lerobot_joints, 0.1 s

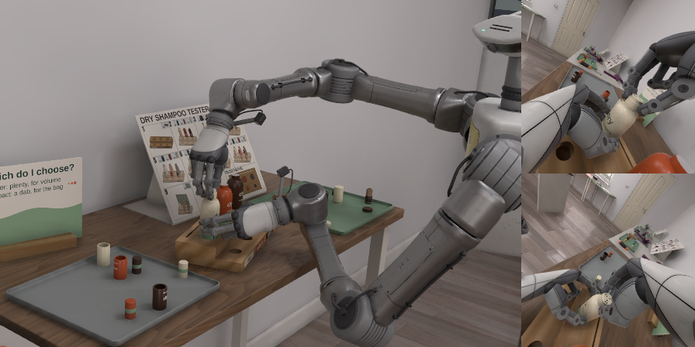R joints 92 34 -77 84 107 -53 -18, 683 66 1002, -1 -1 -100, 14 99 -2, 19, tips 16 33 133, 25 68 135, 6 67 134, -11 45 61. L joints 30 8 -48 98 -44 -96 149, 674 68 926, 91 -17 -37, -18 -98 0, 38, tips 14 -24 134, 26 -77 136, 7 -78 135, -11 -46 60. Torso joints 680. Base. Camera 214 1503 1497, 23 -93 -28, -96 -26 7
{"right_j1.pos": 91.6, "right_j2.pos": 34.5, "right_j3.pos": -76.9, "right_j4.pos": 84.0, "right_j5.pos": 107.5, "right_j6.pos": -53.1, "right_j7.pos": -18.1, "right_grip.pos": 18, "right_thumb_x.pos": 15.7, "right_thumb_y.pos": 32.9, "right_thumb_z.pos": 133.5, "right_index_x.pos": 25.3, "right_index_y.pos": 68.4, "right_index_z.pos": 134.9, "right_middle_x.pos": 6.1, "right_middle_y.pos": 66.7, "right_middle_z.pos": 133.8, "right_ring_x.pos": -10.7, "right_ring_y.pos": 45.2, "right_ring_z.pos": 60.9, "left_j1.pos": 30.4, "left_j2.pos": 7.9, "left_j3.pos": -48.1, "left_j4.pos": 98.5, "left_j5.pos": -44.3, "left_j6.pos": -96.4, "left_j7.pos": 148.5, "left_grip.pos": 36, "left_thumb_x.pos": 14.2, "left_thumb_y.pos": -23.6, "left_thumb_z.pos": 133.6, "left_index_x.pos": 25.9, "left_index_y.pos": -77.4, "left_index_z.pos": 135.5, "left_middle_x.pos": 6.9, "left_middle_y.pos": -77.9, "left_middle_z.pos": 135.0, "left_ring_x.pos": -11.2, "left_ring_y.pos": -46.3, "left_ring_z.pos": 60.4, "t1.pos": 680.0, "forward.pos": 0.0, "left.pos": 0.0, "turn_left.pos": 0.0}

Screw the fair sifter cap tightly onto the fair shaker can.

{"right_j1.pos": 98.1, "right_j2.pos": 38.5, "right_j3.pos": -90.5, "right_j4.pos": 95.9, "right_j5.pos": 88.3, "right_j6.pos": -39.8, "right_j7.pos": 22.9, "right_grip.pos": 4, "right_thumb_x.pos": 16.7, "right_thumb_y.pos": 51.9, "right_thumb_z.pos": 127.4, "right_index_x.pos": 24.4, "right_index_y.pos": 59.1, "right_index_z.pos": 132.4, "right_middle_x.pos": 6.8, "right_middle_y.pos": 60.6, "right_middle_z.pos": 131.9, "right_ring_x.pos": -10.7, "right_ring_y.pos": 46.9, "right_ring_z.pos": 60.2, "left_j1.pos": 30.6, "left_j2.pos": 7.8, "left_j3.pos": -48.0, "left_j4.pos": 98.4, "left_j5.pos": -44.3, "left_j6.pos": -96.5, "left_j7.pos": 148.4, "left_grip.pos": 22, "left_thumb_x.pos": 12.1, "left_thumb_y.pos": -40.5, "left_thumb_z.pos": 130.0, "left_index_x.pos": 24.9, "left_index_y.pos": -69.1, "left_index_z.pos": 134.0, "left_middle_x.pos": 6.9, "left_middle_y.pos": -69.8, "left_middle_z.pos": 132.6, "left_ring_x.pos": -11.1, "left_ring_y.pos": -46.0, "left_ring_z.pos": 60.2, "t1.pos": 678.4, "forward.pos": 0.0, "left.pos": 0.0, "turn_left.pos": 0.0}
